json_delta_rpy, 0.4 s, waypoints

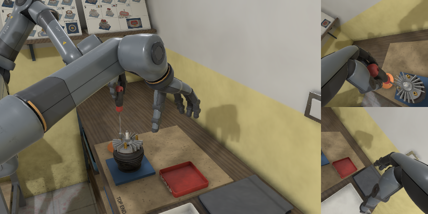R 514 -336 418, 0 1 -100, 94 35 1, 96, tips 17 -13 122, 29 106 123, 6 107 125, -18 107 121. L 493 50 353, 0 1 -100, -73 -69 0, 30, tips 17 -23 123, 26 -74 125, 6 -66 123, -14 -43 56. Base. Camera 223 -862 738, 40 81 -43, 89 -45 -2

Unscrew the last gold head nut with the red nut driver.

{"right": {"position": {"x": 0.9, "y": 0.7, "z": -0.3}, "rotation": {"roll": -0.1, "pitch": 0.0, "yaw": 0.0}, "thumb": {"thumb_x": -0.1, "thumb_y": 0.1, "thumb_z": 0.0}, "index": {"index_x": 0.0, "index_y": -0.1, "index_z": 0.0}, "middle": {"middle_x": 0.0, "middle_y": -0.1, "middle_z": 0.0}, "ring": {"ring_x": 0.0, "ring_y": -0.1, "ring_z": 0.0}}, "left": {"position": {"x": 0.9, "y": 0.9, "z": -1.7}, "rotation": {"roll": -0.4, "pitch": 0.2, "yaw": -55.6}, "grip": 0.42, "thumb": {"thumb_x": 0.0, "thumb_y": 4.3, "thumb_z": 0.0}, "index": {"index_x": 0.2, "index_y": -2.3, "index_z": 0.0}, "middle": {"middle_x": 0.0, "middle_y": -8.3, "middle_z": 1.0}, "ring": {"ring_x": 0.2, "ring_y": 2.8, "ring_z": 9.0}}, "base": {"forward": 0.0, "left": -0.1, "turn_left": 0.0}}
